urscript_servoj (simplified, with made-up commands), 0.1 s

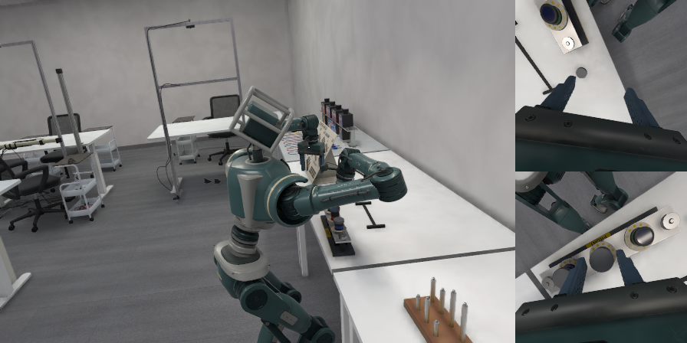R joints 114 50 -98 129 -55 80 -64, 278 -124 130, -24 20 -95, 64 77 0, 49. L joints 114 35 -79 119 -61 101 -62, 319 101 212, 0 0 -100, -51 86 0, 80. Torso joints 319. Base. Camera -459 -1242 747, 34 88 -32, 91 -39 -11
right: servoj([1.9872, 0.8727, -1.7082, 2.2562, -0.9654, 1.4048, -1.1135])
right: rq_move(142)
left: servoj([1.9822, 0.6179, -1.3866, 2.0687, -1.0617, 1.7670, -1.0769])
left: rq_move(69)
set_torso([0.319])
set_base([0.000, 0.000, 0.0000])

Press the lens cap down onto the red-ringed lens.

right: servoj([2.0490, 0.8141, -1.7074, 2.2995, -1.0347, 1.4251, -1.0100])
set_base([0.000, 0.000, -0.0003])
